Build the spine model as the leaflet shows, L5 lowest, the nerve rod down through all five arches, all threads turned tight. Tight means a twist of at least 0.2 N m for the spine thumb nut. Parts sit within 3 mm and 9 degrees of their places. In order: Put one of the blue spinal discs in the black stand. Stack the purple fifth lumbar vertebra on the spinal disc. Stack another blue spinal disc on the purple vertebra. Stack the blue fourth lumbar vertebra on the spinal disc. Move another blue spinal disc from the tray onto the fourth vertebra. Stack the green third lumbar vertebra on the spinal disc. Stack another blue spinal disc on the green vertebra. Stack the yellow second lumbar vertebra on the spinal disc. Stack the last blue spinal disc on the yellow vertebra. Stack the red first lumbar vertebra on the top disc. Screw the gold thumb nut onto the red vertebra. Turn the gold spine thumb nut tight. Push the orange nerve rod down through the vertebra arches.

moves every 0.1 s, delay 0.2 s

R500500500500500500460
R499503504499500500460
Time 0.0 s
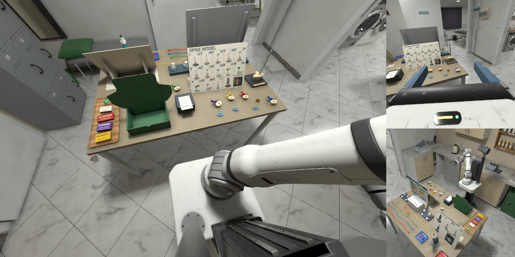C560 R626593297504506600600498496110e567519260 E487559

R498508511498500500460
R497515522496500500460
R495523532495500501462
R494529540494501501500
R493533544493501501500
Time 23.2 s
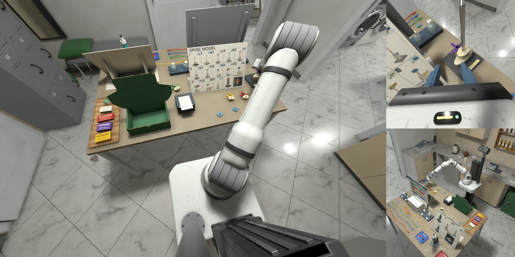C560 R611636453522565573591514460047e564545342 E487559

R459511478502528504500
R463519470500526503500
R467525464498524501500
R473529460497521500500
R477531457496519499500
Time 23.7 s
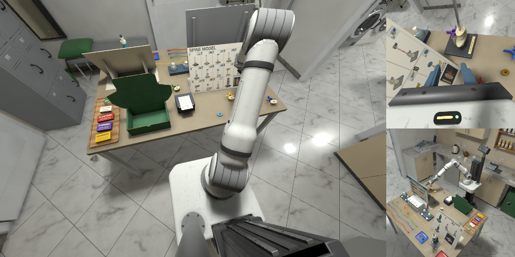C560 R590639445548567557560523423047e546540343 E487559

R481530454494517497500
R483530451493515496500
R485528450493514495500
R487526448493514494500
R489523447493513493500
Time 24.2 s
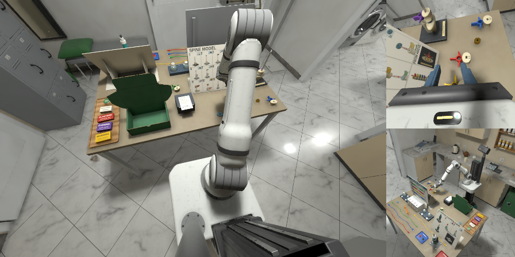C560 R579653423565568534533515407047e536541345 E487559

R491519447493511492500
R494513457494509494500
R496508470496506495500
R498504485
R499502494499501499500
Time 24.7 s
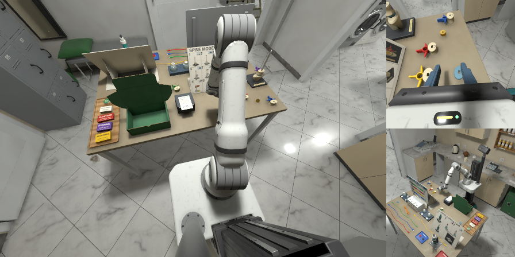C560 R574663400577562514515503401047e528544349 E487559

hold
hold
hold
R503506501
R506512501
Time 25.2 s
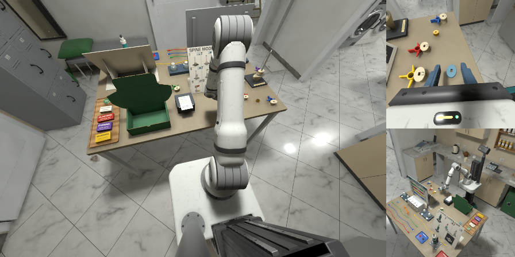C560 R573664394579560509511500401047e527545349 E487559

R509518501
R510521501
R509520501500499500500
R507516501
R504512501
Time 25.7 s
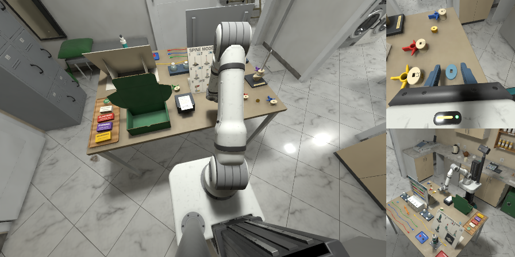C560 R576672395579560509511500401047e529550353 E487559

R503510501
hold
R501502500
hold
R500500500500500501460
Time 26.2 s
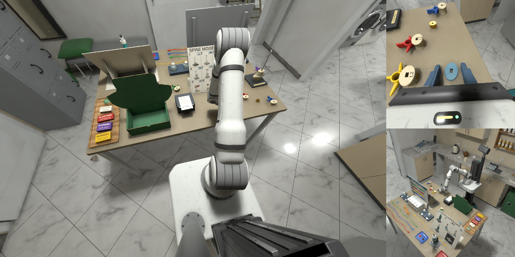C560 R578677395579560510512500401047e531554357 E487559

R500500500500500501460
R500500500500500500460
R500500500500500500462
R500500500500500500500
hold
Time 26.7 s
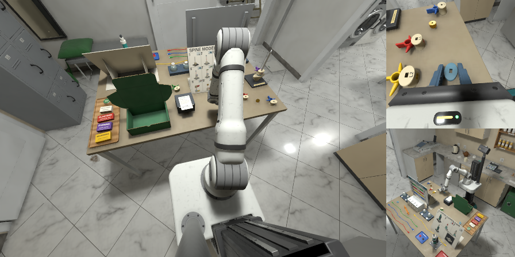C560 R578677395579561510512500401032e531554357 E487559

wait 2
R500491500
R501480501
R504466505
R509458510500499500500
R516454520500497500500
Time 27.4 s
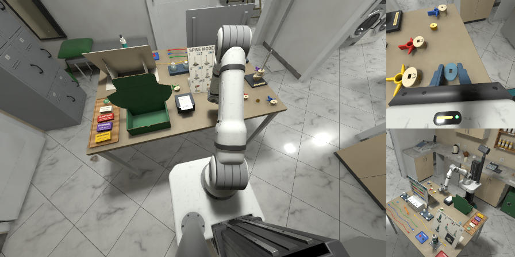C560 R578673396579561510512500401031e531552355 E487559

R522455528500496500500
R526458534500495500500
R528459536500495499500
R528459536500495499500
R528459536500495500500
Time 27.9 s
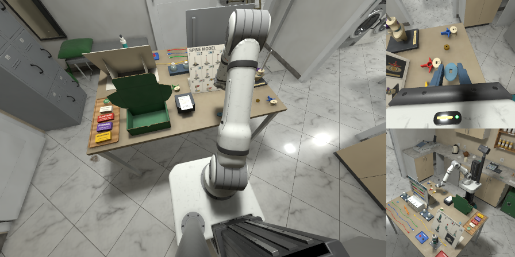C560 R586652406578561514517500402031e536540345 E487559

R528461536500495500500
R529462537500494500500
R529464539501494500500
R530465539501494500500
R530467540501494500500
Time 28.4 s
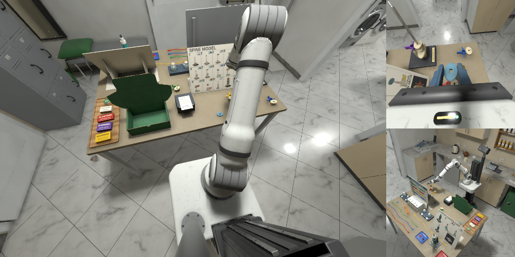C560 R599634423577561519525500403031e542538342 E487559

R530468541500494500500
R531469541500494499500
R532471542500494499500
R533472543501493500500
R533473543501493500500
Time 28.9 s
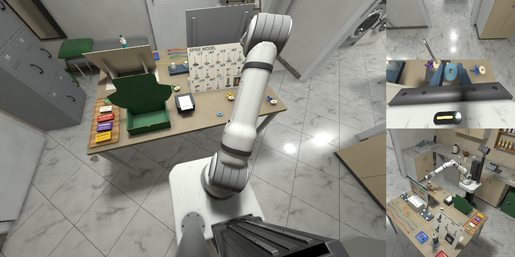C560 R616615445574561528535500406031e550544346 E487559

R531476540501494500500
R527479536501495500500
R520485528501496500500
R513490518500497499500
R506495509500498499500
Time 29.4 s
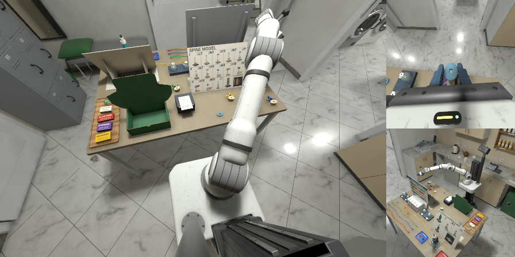C560 R632602466571561536545501411031e559563357 E487559

hold
hold
hold
hold
R496507498
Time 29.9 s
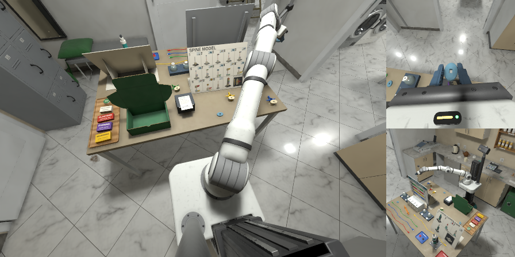C560 R635599470570560538547500412031e562574362 E487559

R493516497501500500500
R491524496
R492528496
R496526498
R498520499
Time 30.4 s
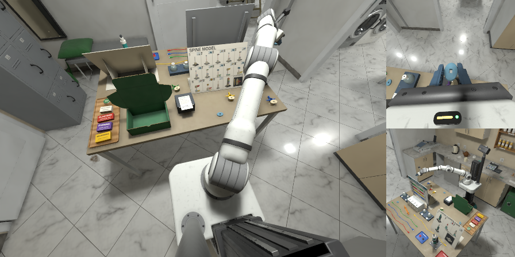C560 R633605470570560539547501412031e561568360 E487559

R500518499
R500518500
R500520500
R500524500
R501536500
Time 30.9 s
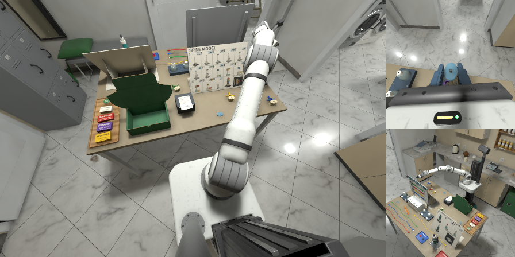C560 R632616469570560539547501412031e560568360 E487559

R501545500
R501551500
R501550500
R501543500
R501533500
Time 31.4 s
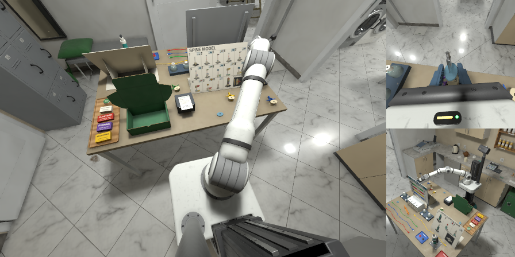C560 R632634469570560538547501412031e561574362 E487559

R501521500
R501514500
R501506500500500499500
hold
hold
